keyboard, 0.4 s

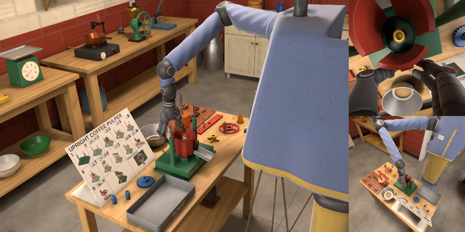R -76 948 1550, -2 100 -3, -82 -3 -57, 32, tips 0 -29 177, 15 28 178, -15 24 177. Base. Camera 1057, -3 47 88, 100 6 0

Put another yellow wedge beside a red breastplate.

> a1 r6 w1 z4 middle 0 1 1
